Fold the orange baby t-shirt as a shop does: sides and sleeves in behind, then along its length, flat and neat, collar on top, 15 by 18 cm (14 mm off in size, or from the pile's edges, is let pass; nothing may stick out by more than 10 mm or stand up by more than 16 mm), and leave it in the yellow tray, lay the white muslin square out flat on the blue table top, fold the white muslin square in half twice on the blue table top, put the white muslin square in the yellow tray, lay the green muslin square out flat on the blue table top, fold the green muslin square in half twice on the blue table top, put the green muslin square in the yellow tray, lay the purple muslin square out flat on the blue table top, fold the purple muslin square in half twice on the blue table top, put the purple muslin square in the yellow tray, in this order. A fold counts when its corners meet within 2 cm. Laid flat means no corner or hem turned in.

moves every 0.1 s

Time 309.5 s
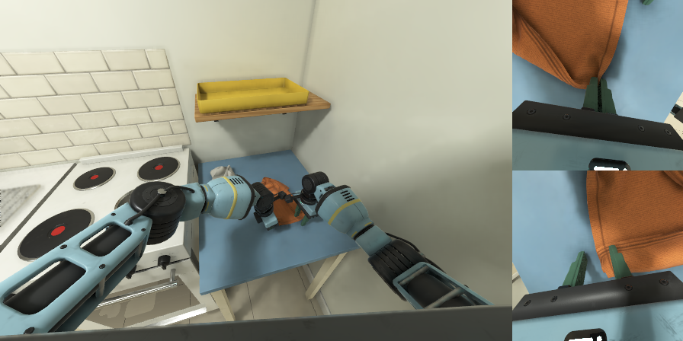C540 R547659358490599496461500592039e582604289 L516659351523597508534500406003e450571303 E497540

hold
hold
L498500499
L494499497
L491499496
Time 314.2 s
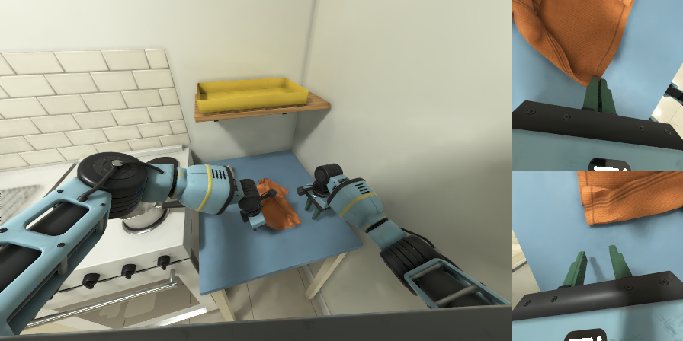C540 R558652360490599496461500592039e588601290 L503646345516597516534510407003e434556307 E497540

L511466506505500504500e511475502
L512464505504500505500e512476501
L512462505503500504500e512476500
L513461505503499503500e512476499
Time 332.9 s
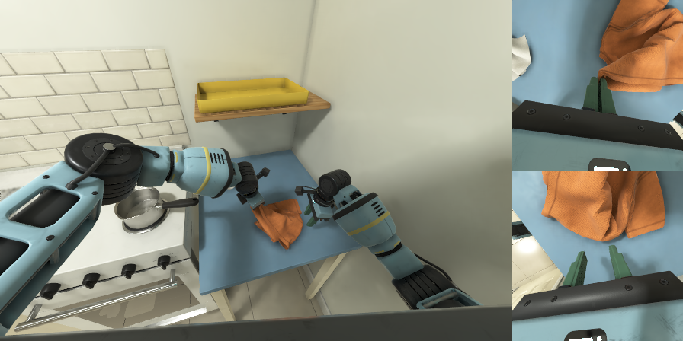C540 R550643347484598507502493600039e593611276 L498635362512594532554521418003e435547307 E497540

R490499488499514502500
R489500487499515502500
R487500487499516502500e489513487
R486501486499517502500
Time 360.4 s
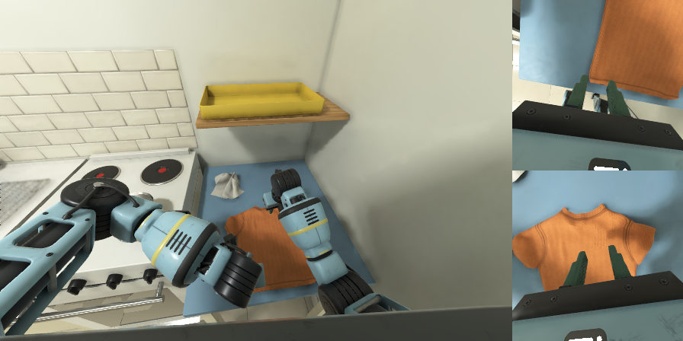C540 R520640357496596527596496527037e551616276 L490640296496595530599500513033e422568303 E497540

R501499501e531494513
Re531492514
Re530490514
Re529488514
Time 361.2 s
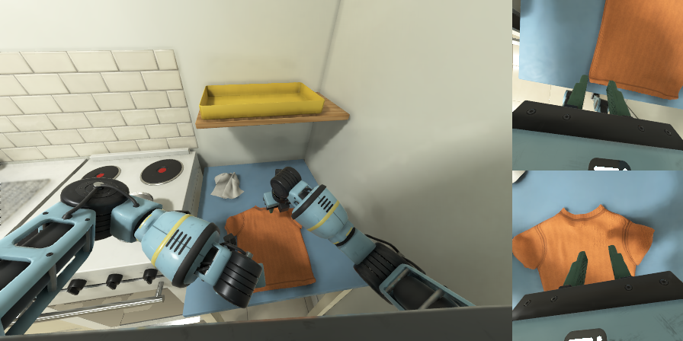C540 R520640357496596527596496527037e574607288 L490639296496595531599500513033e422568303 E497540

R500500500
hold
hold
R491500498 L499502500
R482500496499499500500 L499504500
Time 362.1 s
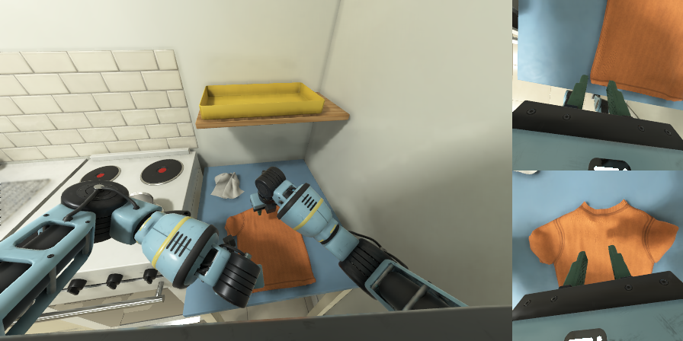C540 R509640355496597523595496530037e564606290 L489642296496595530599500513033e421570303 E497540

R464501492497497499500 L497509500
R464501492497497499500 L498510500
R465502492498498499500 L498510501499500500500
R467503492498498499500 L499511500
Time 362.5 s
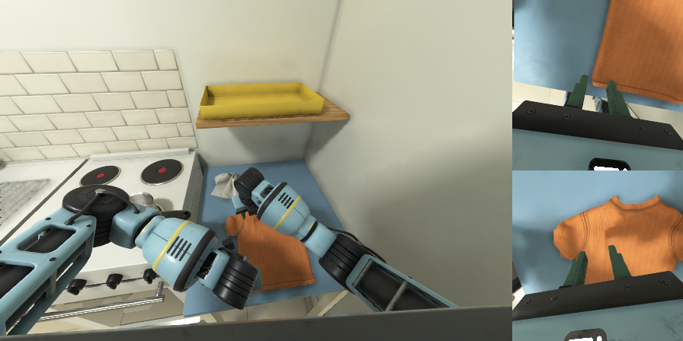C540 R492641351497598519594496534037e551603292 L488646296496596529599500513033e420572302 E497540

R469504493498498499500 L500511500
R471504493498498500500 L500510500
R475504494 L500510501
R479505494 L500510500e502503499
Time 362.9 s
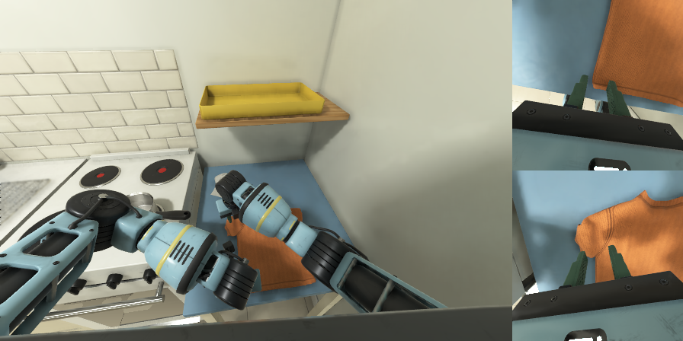C540 R480643348498599516593496536037e540600291 L488651296496596529599500513033e420575301 E497540

R482507495 L500510500e502503500
R485510496 L500508500e501504499
R488515497 L500508500e501505498
R490518497500500500500 L500506501e501503499
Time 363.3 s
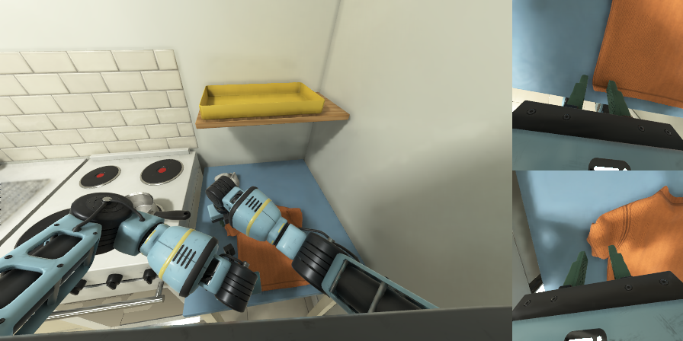C540 R473647346498599516593496536037e535598290 L488655296496596529599500513033e421576301 E497540

R494520497e496497500 L500506500e501503499
R496518498e499496503 L500505499e500503499
R498509500e500496503 L500502500e500501499
Re500500501 Le500501500
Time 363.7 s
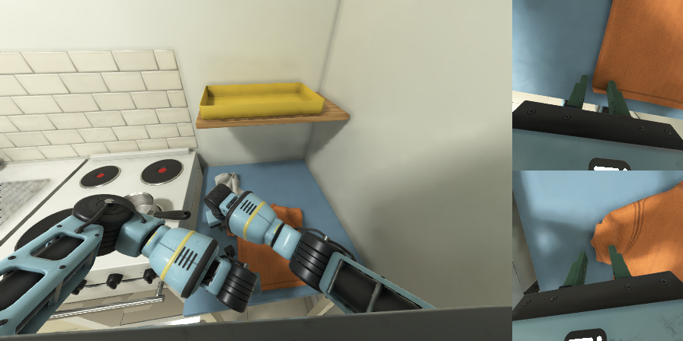C540 R471654345498599516593496536037e533597290 L488657297496596529599500513033e421577300 E497540

hold
hold
R500503501 L500502500
R500508500 L499504500
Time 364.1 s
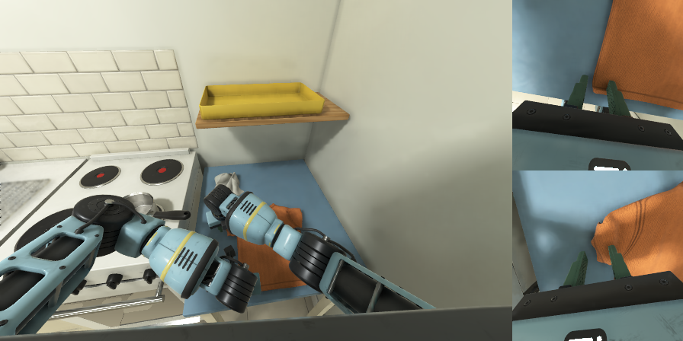C540 R471655346498599516593496536037e533597290 L487657296496596529599500513033e421578300 E497540

R500510499 L499504500
R500509500 L499503500
R500505500
hold
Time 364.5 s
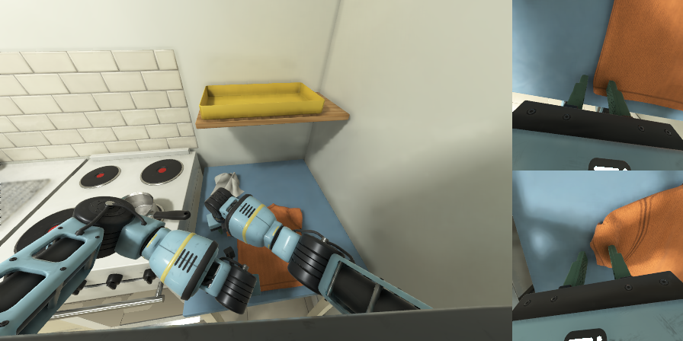C540 R471658345498599516593496536037e533598289 L487658296496596529599500513033e421578300 E497540

hold
hold
R500501500 L500501500
R500503500e501497503 L500502500
R500504500e501497503 L500503500
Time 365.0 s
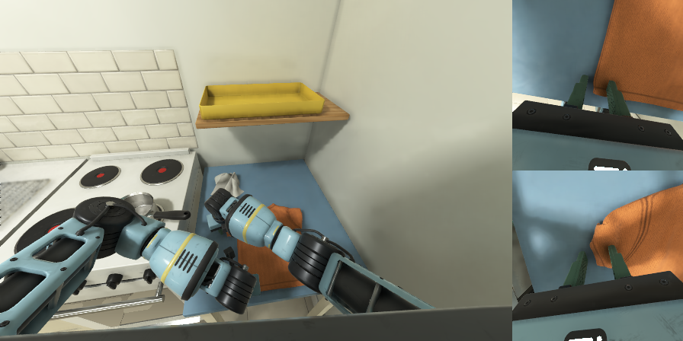C540 R471659345498599516593496536037e533597290 L487659296496596529599500514033e421579300 E497540

R501503501e501497503 L500503500
R500503500e501498503
R500502501e501497503 L500502500
R500502500
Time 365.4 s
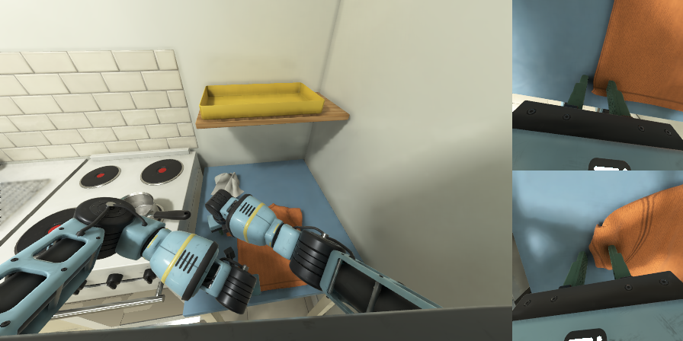C540 R471660346498599516593496536037e533596291 L487659297496596529599500513033e421579300 E497540

hold
hold
hold
R501501501500500500495 L501502500500500500495
R502500501500500500490 L502502500500500500491
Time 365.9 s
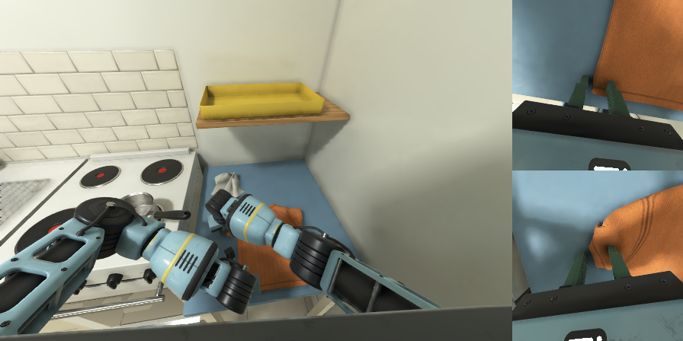C540 R471660346498599516593496536032e533596291 L488659297496596529599500513028e421579300 E497540

R503500501 L502502500
R503501501500500500493 L502502500500500500494
R503500502 L502502500
R502500501500500500495 L502502500500500501495
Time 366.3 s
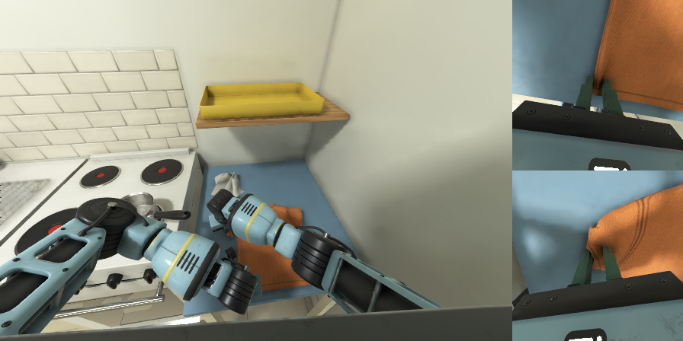C540 R472660346498599516593496536020e534597291 L488659297497596529599499513018e421579300 E497540

R503501502 L503502501
R503501502500500500495 L503502500500500500497
L503502500
R502501501500500500497 L502502500499500500497
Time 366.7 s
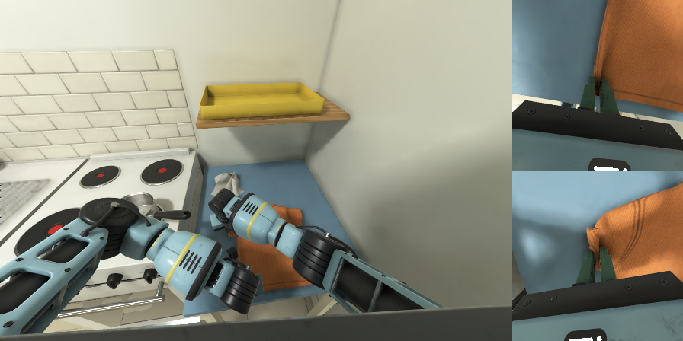C540 R473660347498599516593496536010e535597292 L489659297496595529599500513009e423580300 E497540

R503501501 L503502500
R503501501 L502502500
R503501501 L503502501500500500495
R503501502
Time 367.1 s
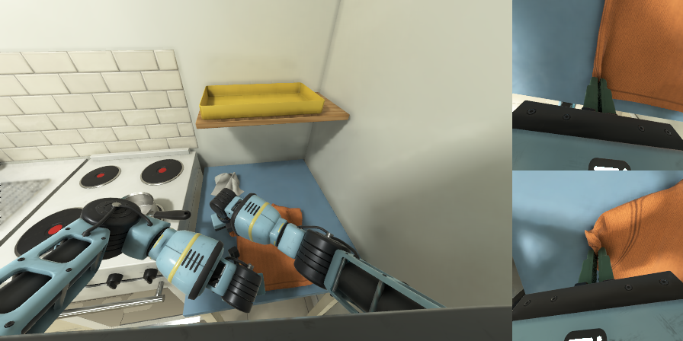C540 R474660347498599516593496536006e536597292 L491659297496596529599500513002e424580300 E497540

L502502500
hold
hold
hold
R501497501 L500501500500500501500
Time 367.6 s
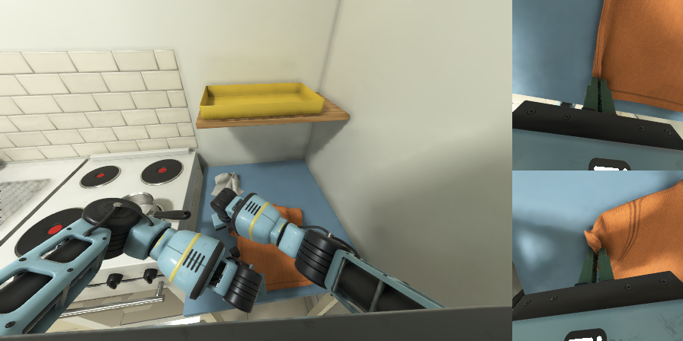C540 R474660347498599516593496536006e537597292 L491659297496596529599500514002e424580300 E497540

R502494501500501501500 L501499500
R502491501500502502500 L501497500500500501500
R503490500499502502500 L501495500500500502500
R503489500499502502500 L502494500499500502500
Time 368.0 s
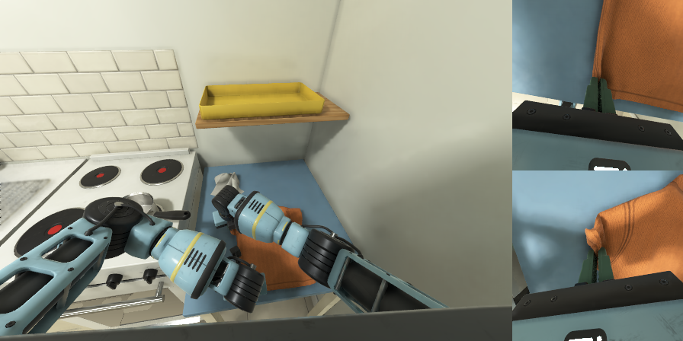C540 R475657347497599516594498535006e539598292 L491659297495596529599501514002e425579300 E497540

R504489501500503502500 L502494500499500502500
R505488501500503502500 L502494501500500503500
R506487501499503502500 L503494500500500503500e509494504
R508487501499503502500 L503493500500500503500
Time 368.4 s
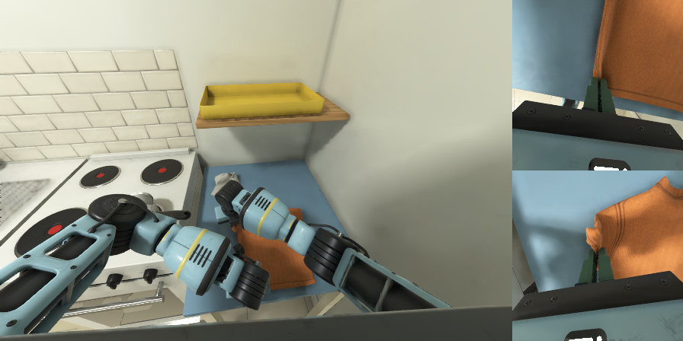C540 R478651347494599515595501530006e543598293 L492656297491595528599506514002e428578301 E497540

R509487501499504503500 L504493500499500503500
R512486501499504503500 L505493501499500503500
R515486502499504503500 L506493501499500503500
R518488503500504503500 L507493501500500504500
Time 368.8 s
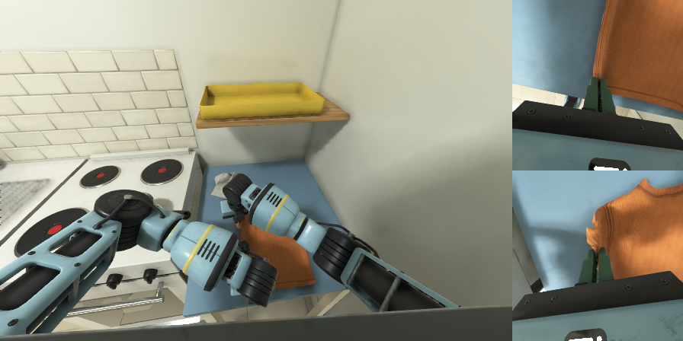C540 R483645348490598515597506525006e549599294 L494652297487595527599510513002e432576302 E497540

R520490503499504503500 L508494501500500504500
R521492503499504503500 L509495501500500504500
R521494503499504503500 L508496501499500503500
R522496503499504503500 L508497501499500503500
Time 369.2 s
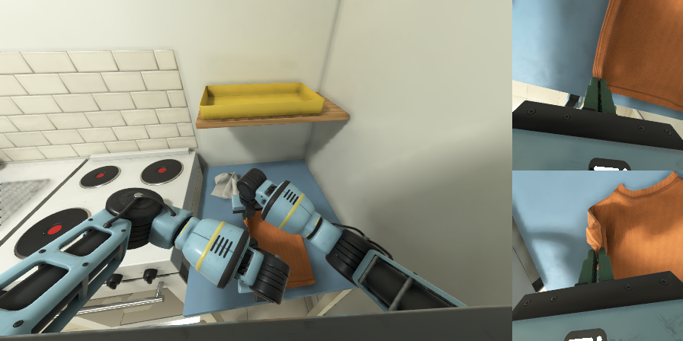C540 R492641349487598514598510519006e558602294 L498650298481595527598515513002e437575303 E497540

R523497503499504504500e523503499 L509498501500500504500
R523498503499505504500 L510499501500500504500
R523500503498505503495 L509499501499500504500
R521502503498504503500 L508500501499500503500
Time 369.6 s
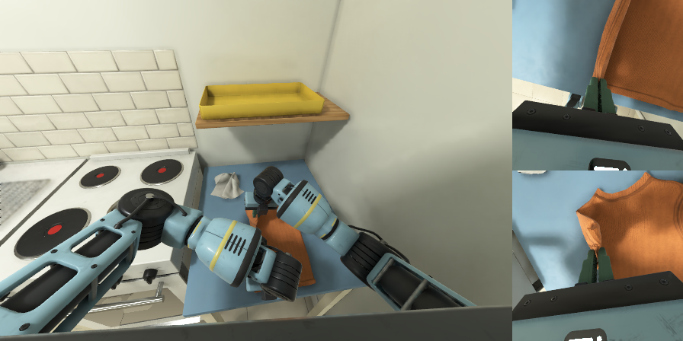C540 R500640350483598514598515513005e567603292 L501649298477594526597520513002e444575303 E497540

R520505503499504503500 L508502501500500503500
R518509502499504503500 L507504501500500504500
R517510502499504503500 L507505500499500504500
R514510502499504503500 L505505500499500503500
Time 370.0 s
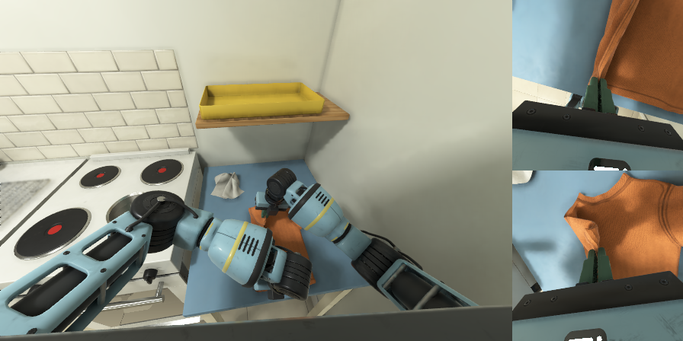C540 R509643351479597513598521506004e573605289 L505651299471592525596526513002e449576301 E497540

R511510501499504502500 L504505501500500503500
R508510501499503502500 L503505501500500503500
R507511501499503503500 L503505500
R506512501499503503500 L502505500500500502500e508500498
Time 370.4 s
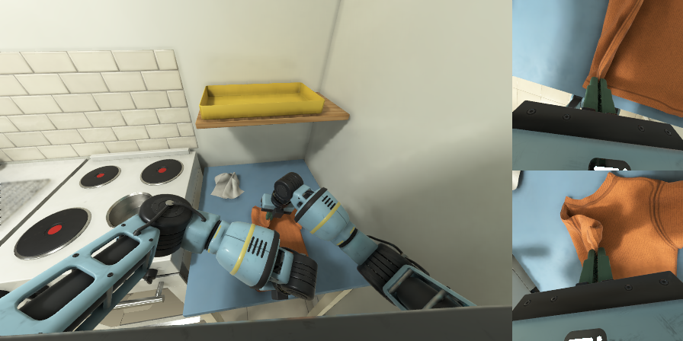C540 R513648352476596513597524501004e576607287 L506653299468591525595530513002e453578300 E497540

R505511501499503502500 L502505500500500503500
R504510500499502501500 L502505500
R503511500499502502500 L501505500499500502500
R501509500500502502500 L500504500
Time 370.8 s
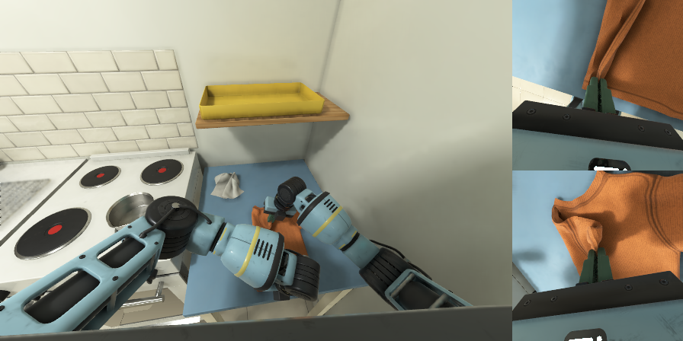C540 R515652352473596512596527497004e577609285 L507655299465590525593533513002e456578299 E497540

R501507500500502501500 L500504500500500501500
R501504500 L500503500500500501500
R500502500
hold
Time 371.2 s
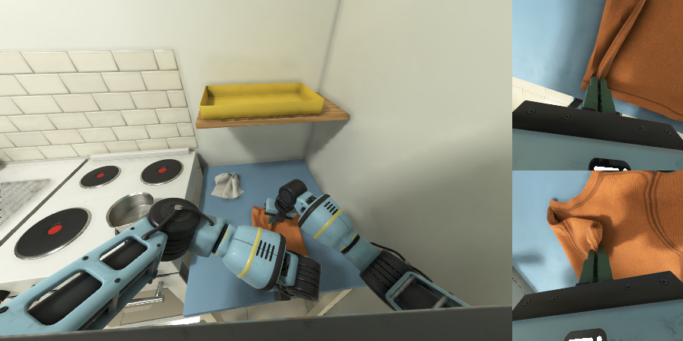C540 R515654352473595513596528496004e577610284 L507656299463590524593534513002e457579299 E497540

hold
R500500500500499499500 L502500500500500499500
R500501500500499498500 L505500500
R500502500501499498500 L506500501500500498500
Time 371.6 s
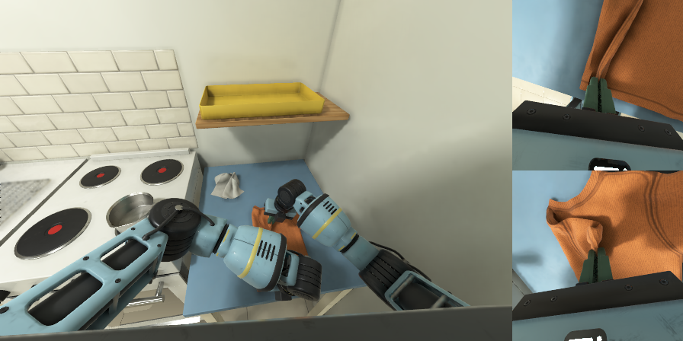C540 R515655352475596512597526497004e577609285 L508656299465590524593533513002e457579299 E497540

R499503500501498497500 L507500501
R499504500 L505500501500500498500
R499504500500499498500 L504501500
R500505500 L503503500
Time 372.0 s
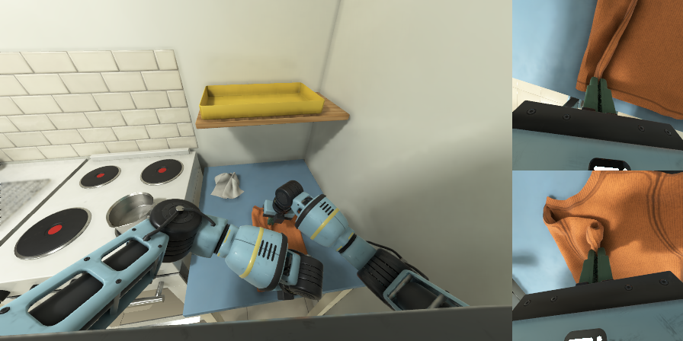C540 R515656352477597513597523499004e576609285 L510657299467591524594531513002e458579299 E497540

R500506500 L502504500
R500506500 L501505500
R499505500 L500504500
R499503500 L500503500
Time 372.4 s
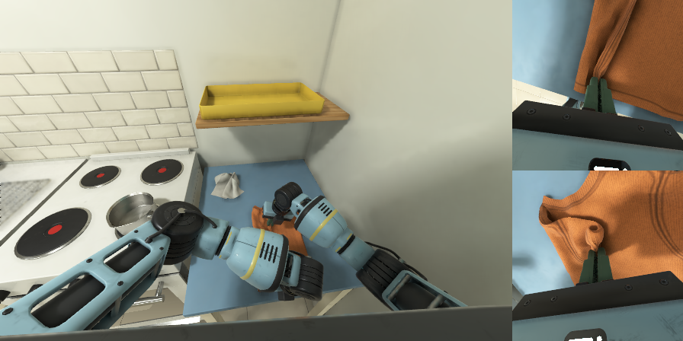C540 R515659352478597512597523499004e575609285 L511658299467591525594531513002e458580298 E497540

hold
hold
hold
R498501499 L498500499
R496501498 L495500498
